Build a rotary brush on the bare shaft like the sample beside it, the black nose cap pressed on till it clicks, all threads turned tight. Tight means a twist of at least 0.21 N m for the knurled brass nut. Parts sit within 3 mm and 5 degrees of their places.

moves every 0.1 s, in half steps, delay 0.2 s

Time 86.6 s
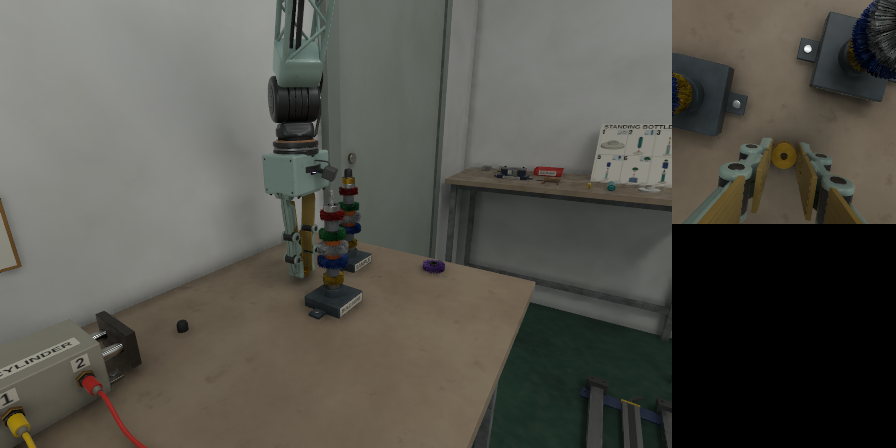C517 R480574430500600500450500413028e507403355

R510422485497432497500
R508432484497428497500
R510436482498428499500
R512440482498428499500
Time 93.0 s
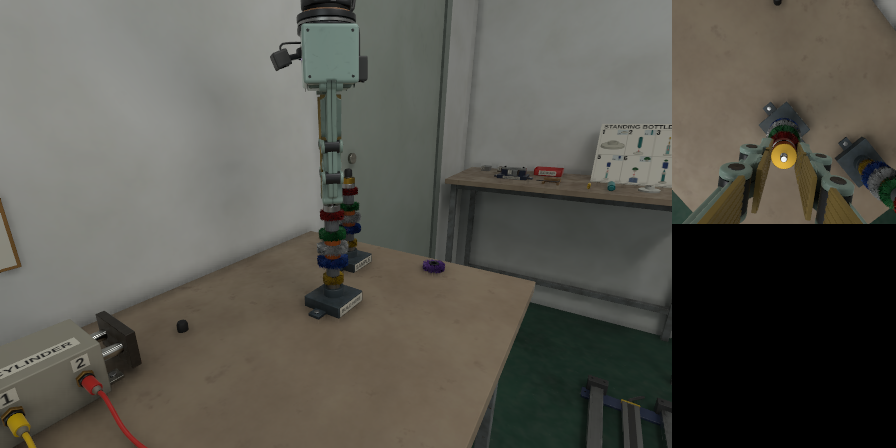C517 R497528402500600500497500600028e524362321

R499500502500580500500
R499500502502580501500
R499500502502580501500
R499500502500568500500
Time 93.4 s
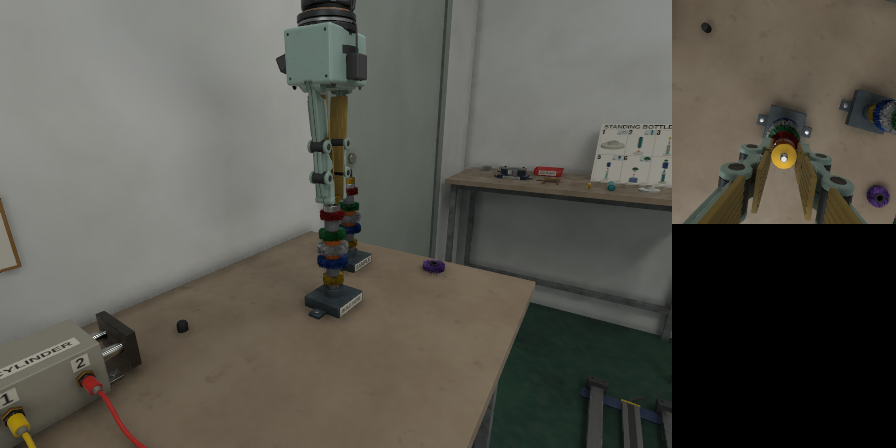C517 R497528402500600500555500584028e524362321

R499500502500538500500
hold
hold
R499500502500500500511
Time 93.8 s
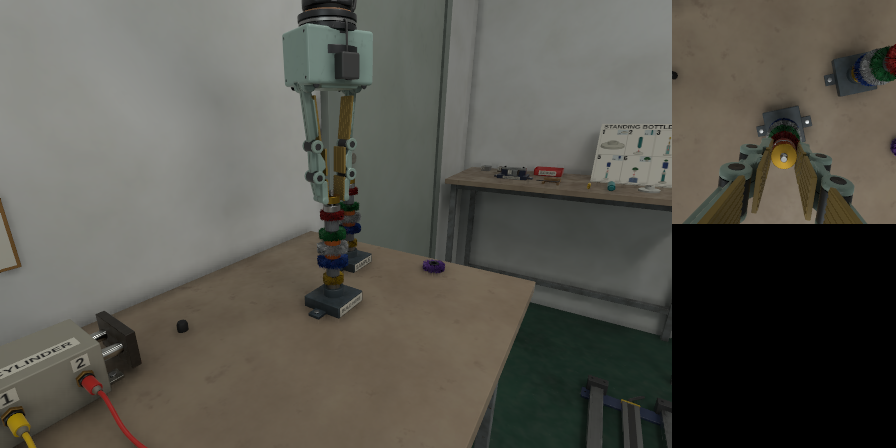C517 R497528402500600500583500555028e524362321

hold
hold
hold
R500500500500498500500
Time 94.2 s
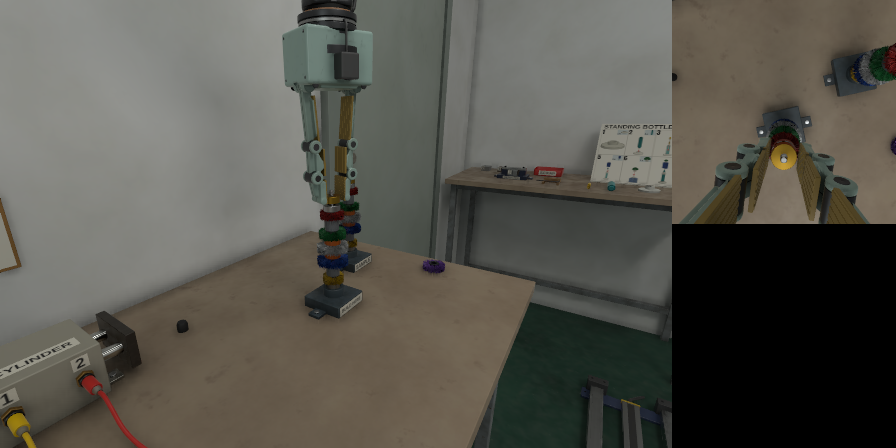C517 R497528402500600500583500555039e524362321

R500500500500476500500
R500500500500444500500
R498500499500426500500
R500500500500420500500
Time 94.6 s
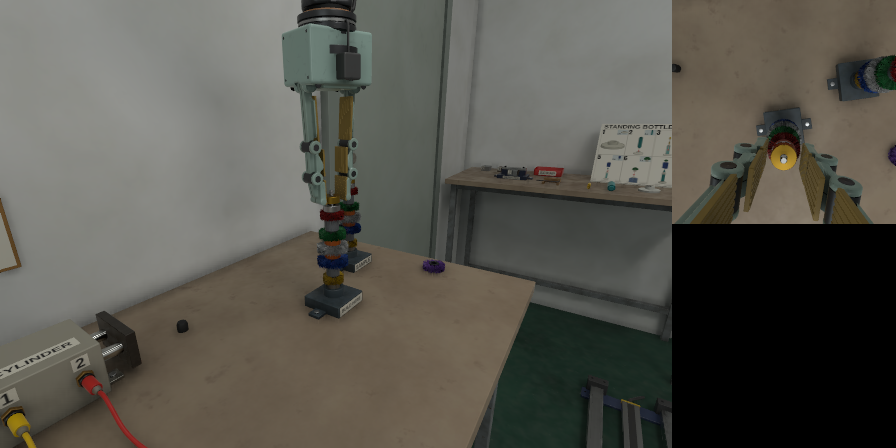C517 R497528402500600500575500566040e524362321

R500500500500420500500
R501500498500422500500
R500500500500422500500
R500500500500422500500
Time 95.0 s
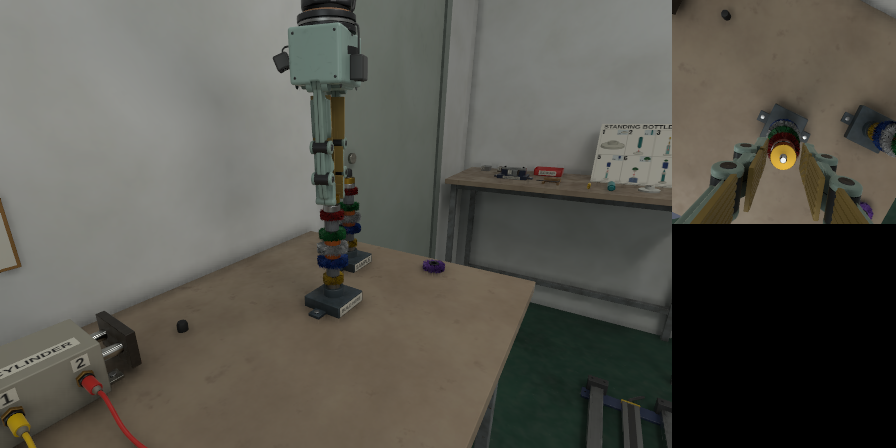C517 R497528402500600500531500595040e524362321

R500500500500422500500
R500500500500422500500
R500500500500422500500
R500500500500422500500
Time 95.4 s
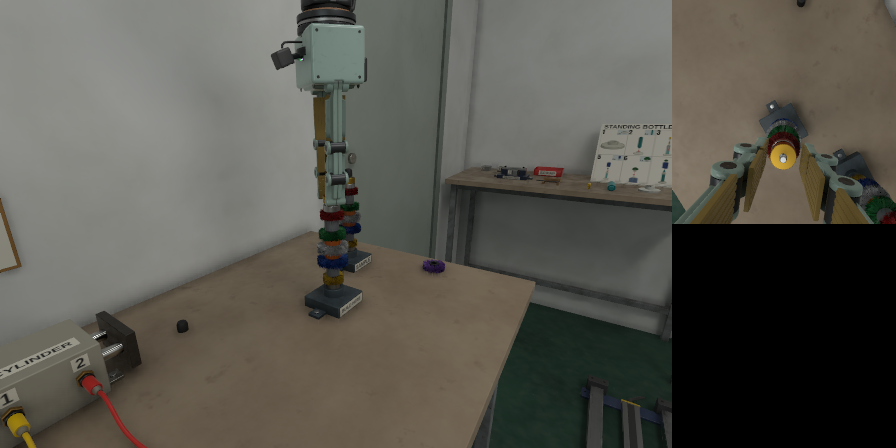C517 R497528402500600500464500593040e524362321

R500500500500422500500
R500500500500422500500
R500500500500422500500
R500500500500422500500
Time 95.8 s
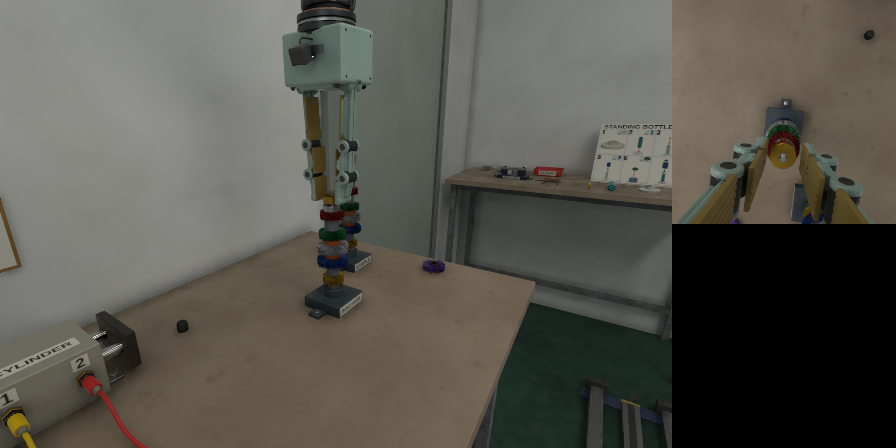C517 R497528402500600500421500562040e524362321

R500500500500422500500
R500500500500422500500
R500500500500422500500
R500500500500422500500
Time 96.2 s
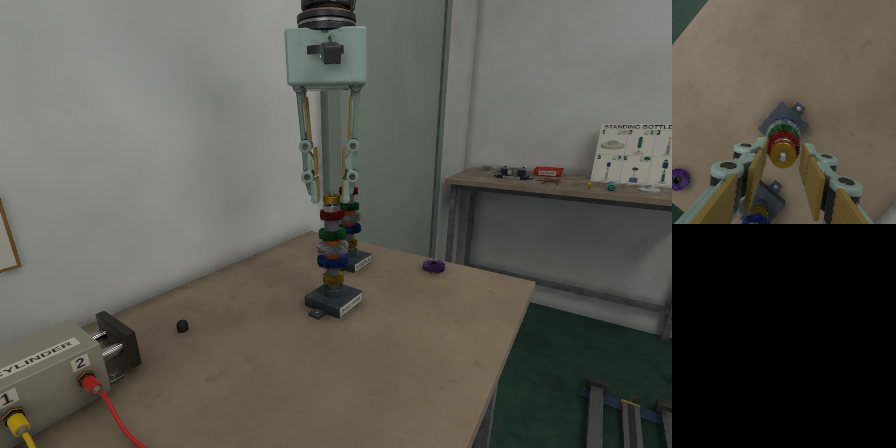C517 R497528402500600500400500498040e524362321

R500500500500422500500
R500500500500422500500
R500500500500422500500
R500500500500422500500
